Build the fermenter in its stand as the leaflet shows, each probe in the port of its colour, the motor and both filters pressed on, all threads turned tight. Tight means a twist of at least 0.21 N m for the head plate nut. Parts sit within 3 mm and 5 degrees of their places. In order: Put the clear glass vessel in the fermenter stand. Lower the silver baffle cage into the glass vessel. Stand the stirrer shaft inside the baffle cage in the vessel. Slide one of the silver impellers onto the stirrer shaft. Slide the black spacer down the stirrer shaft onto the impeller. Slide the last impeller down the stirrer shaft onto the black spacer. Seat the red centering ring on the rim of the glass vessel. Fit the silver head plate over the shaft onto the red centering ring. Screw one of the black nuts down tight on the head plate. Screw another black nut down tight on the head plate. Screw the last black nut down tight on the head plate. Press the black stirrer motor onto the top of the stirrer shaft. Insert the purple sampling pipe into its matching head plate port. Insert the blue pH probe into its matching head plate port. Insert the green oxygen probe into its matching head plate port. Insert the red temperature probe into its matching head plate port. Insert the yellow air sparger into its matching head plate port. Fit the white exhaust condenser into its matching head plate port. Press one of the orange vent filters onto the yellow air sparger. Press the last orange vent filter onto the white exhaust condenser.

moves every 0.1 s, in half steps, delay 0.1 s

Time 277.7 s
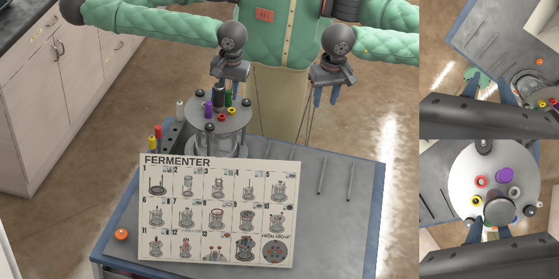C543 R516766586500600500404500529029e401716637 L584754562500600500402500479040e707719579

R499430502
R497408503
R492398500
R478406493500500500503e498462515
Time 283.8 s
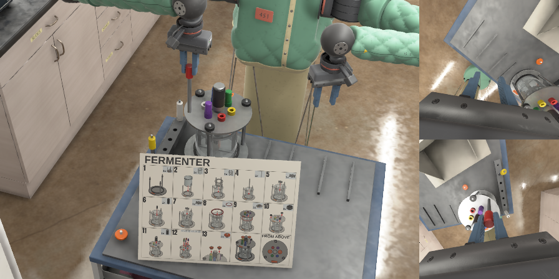C543 R491726566500600500405500530020e399699645 L584754562500600500402500479040e707719579

R588474514e549452458
R576508513e540488455
R556534510
R527546508
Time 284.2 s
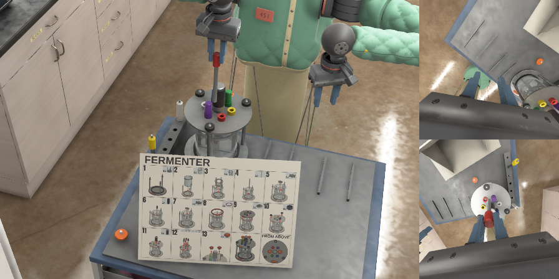C543 R509723568499600500405499530020e407692638 L585754562500600500402500479040e707719579

R505544505
R497532505
R498518507
R501508504
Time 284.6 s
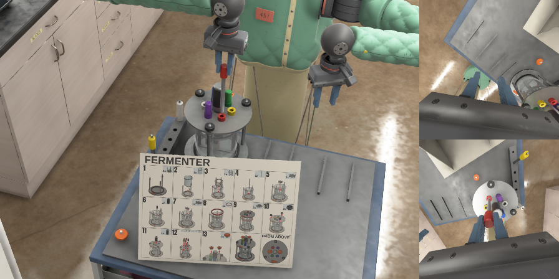C543 R511732569500600501405500530020e407695637 L584754562500600500402500479040e707719579

R501502502
hold
hold
hold
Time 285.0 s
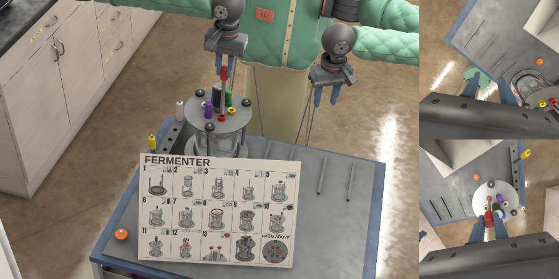C543 R511733569500600500405500530020e406696637 L585754562500600500402500479040e708719579

hold
hold
hold
R499496504
R497498505
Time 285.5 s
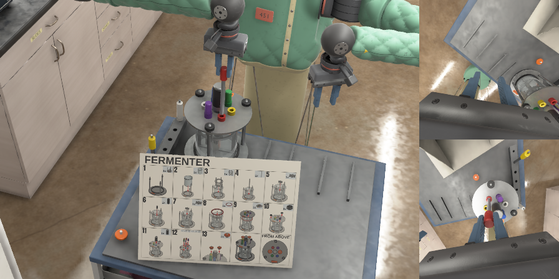C543 R511733569500600500405500530020e406696637 L584754562500600500402500479040e707719579

hold
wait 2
R499500502
R499504502
R499508502
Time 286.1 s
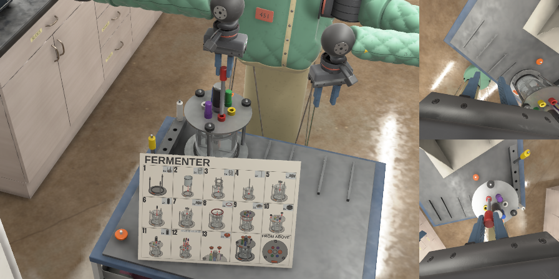C543 R511734569500600500405500530020e406696637 L584754562500600500402500479040e707719579

R497512503
R497518505
R499524504
R499540502
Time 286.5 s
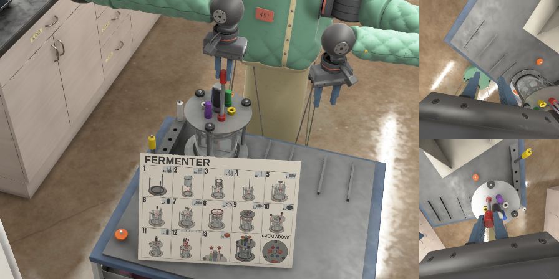C543 R511737569500600500405500530020e406698637 L584754562500600500402500479040e707719579

R499558502e497530490
R499570502e497532490
R499574504
R499570504
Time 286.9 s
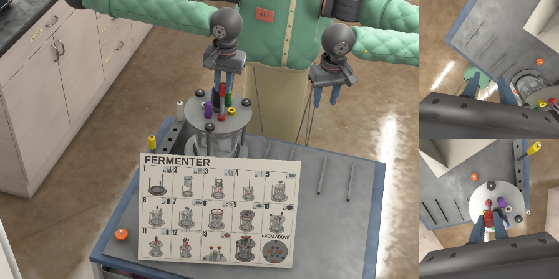C543 R511749569500600501405500530020e404703636 L584754562500600500402500479040e707719579

R497564503
R497548503
R499534504
R499522504
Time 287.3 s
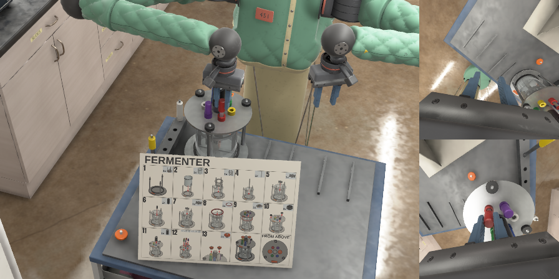C543 R511765569500600501405500530020e403711635 L584754562500600500402500479040e707719579

R499514502
hold
hold
hold
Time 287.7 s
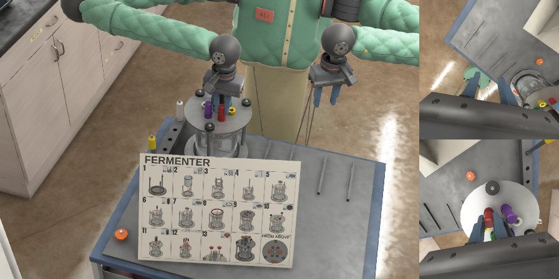C543 R511768569500600500405500530020e403713635 L584754562500600500402500479040e707719579

R499498502500498500510
R499498502500498500509
hold
hold
hold
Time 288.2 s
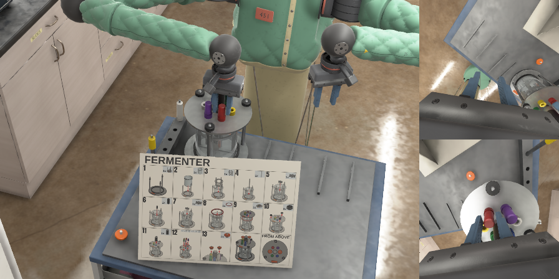C543 R511768569500600501404499529029e403713634 L584754562500600500402500479040e707719579

hold
R499488504
R499470504
R499448502
R499424502e505466503
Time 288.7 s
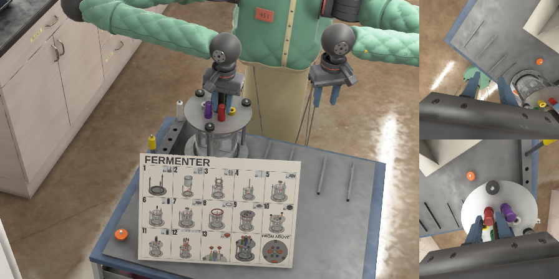C543 R511764569500600501404500529029e404710635 L584754562500600500402500479040e707719579

R497406503
R492398502500502500500
R471426493500504500503
R441476480500508500500
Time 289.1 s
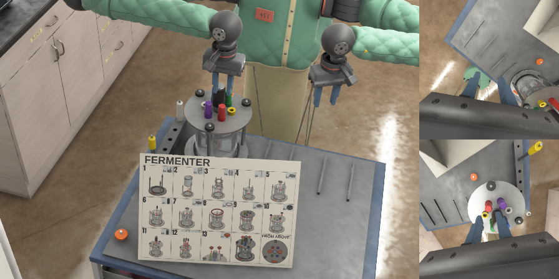C543 R510747569500600501405500530029e404702637 L584754562500600500402500479040e707719579

R417518474500512500500
R410542472499514498500e467536531
R412548471499512498500e469534531
R414548473500512500500
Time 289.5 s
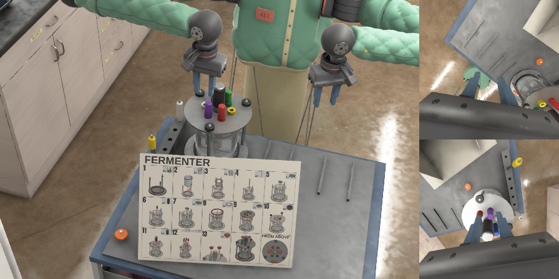C543 R492749562501600501408500538032e396707646 L584754562500600500402500479040e707719579

R419548474499512502504
R419548474499512502500
R423546474498512501500
R429540475498510501500
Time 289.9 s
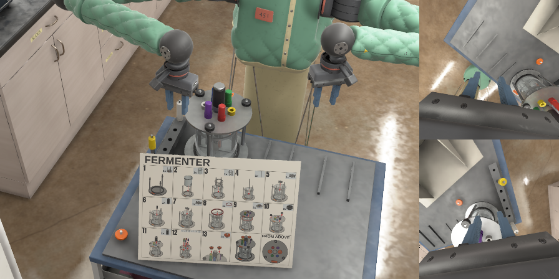C543 R476759557500600501411500545036e392713651 L584754562500600500402500479040e708719579

R439534481500508500500
R453528485500508500500
R468518490498506501503
R480508495
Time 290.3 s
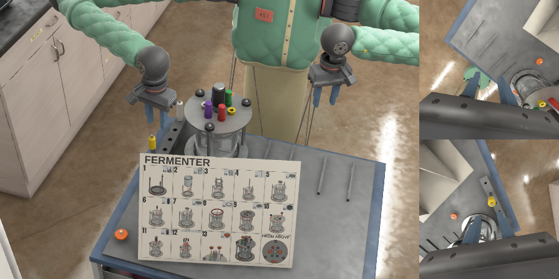C543 R463768552501600501414500551036e389718656 L584754562500600500402500479040e708719579

R489504499e504498493
R494502500500502500500e507498488
hold
hold
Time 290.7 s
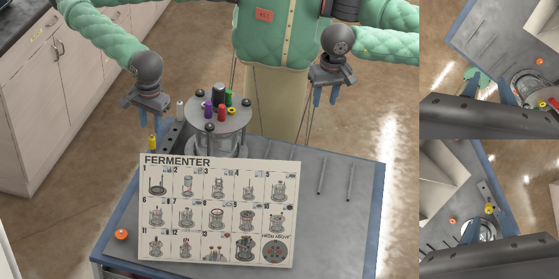C543 R459770551500600500415500553039e388718657 L584754563500600500402500479040e707719579

hold
hold
hold
R502496501
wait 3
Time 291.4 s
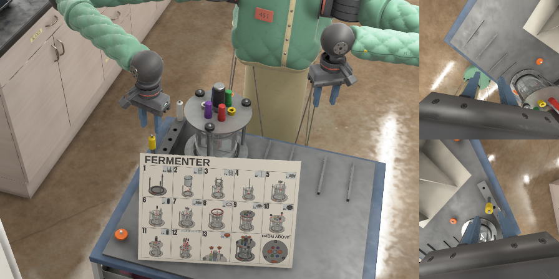C543 R459769551500600500415500553039e388718657 L584754562500600500402500479040e707719579

R501516504
R503536503
R503550503
R501552502
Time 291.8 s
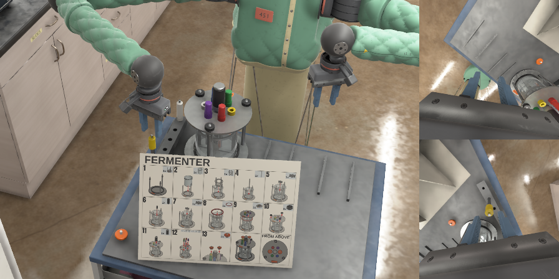C543 R460776551501600500415500553039e388721656 L584754562500600500402500479040e707719579

R499544502
R501532504
R503516503
hold
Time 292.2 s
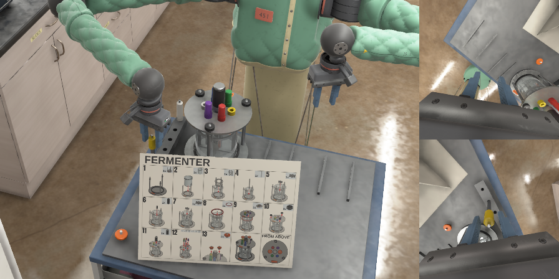C543 R459784551501600500415500553039e388724656 L584754562500600500402500479040e707719579

hold
R501496502501500502461
hold
hold
hold
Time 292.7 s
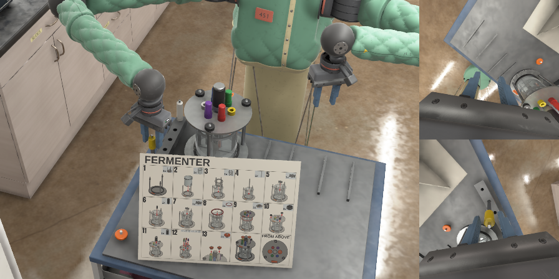C543 R460784551500600500415500553020e388724656 L584754562500600500402500479040e707719579

hold
hold
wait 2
R501478502
R501456502
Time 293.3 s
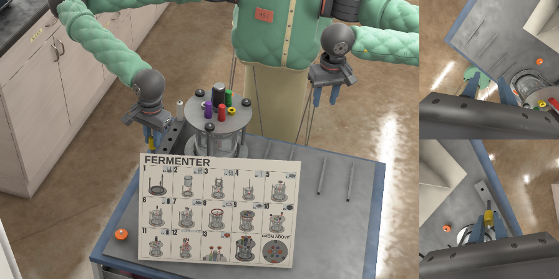C543 R460783551500600500415500553020e388724656 L584754562500600500402500479040e707719579

R502428501e510470489
R507410502500502500500
R525402500500508500500
R547408498500514500500
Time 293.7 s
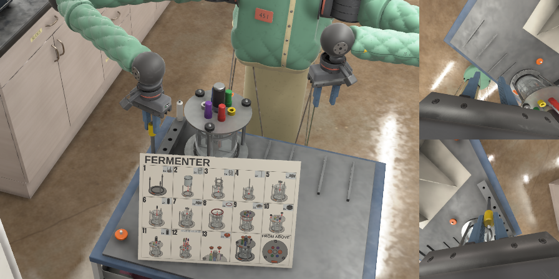C543 R461768551500600500416500555020e389718656 L584754563500600500402500479040e707719579

R567416495500518500500
R575426495500522500500
R579428500500524500500e544456447
R578426507500526500500
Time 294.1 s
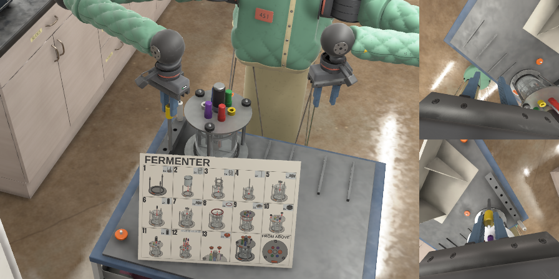C543 R475751549500600500425500566020e394710648 L584754562500600500402500479040e707719579

R578422515500526500500
R573424520500526500500
R573424528499528498500
R569430536499528498500
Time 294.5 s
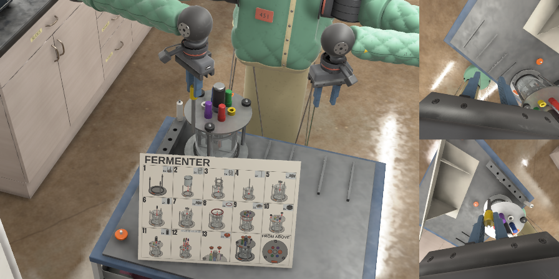C543 R494733553500600500442500582020e404697640 L584754562500600500402500479040e707719579

R570436546500530500500e534454481
R570448556500530500500e531456486
R569462569500530500500e525464492
R561480575502530499500e517474495
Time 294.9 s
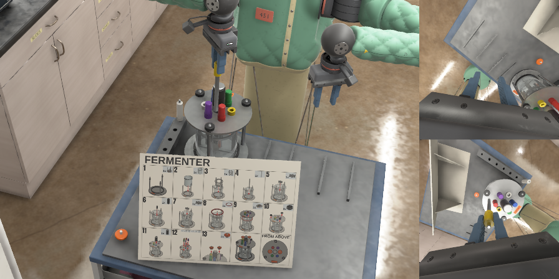C543 R510722564499600500463500593020e410686639 L584754562500600500402500479040e707719579

R550506572501526498500e510486497
R534530559499520498500e501504496
R515546535500512500500e497518490
R502546514
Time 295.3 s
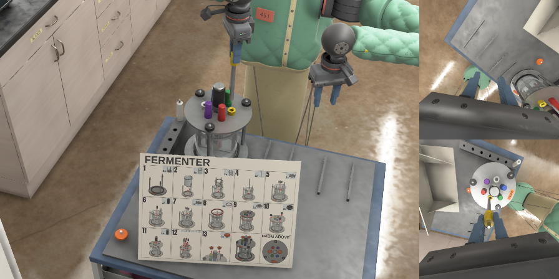C543 R519727576499600500477500597020e410684639 L584754563500600500402500479040e707719579

R499534504
R499520502
R499508504
R500502506
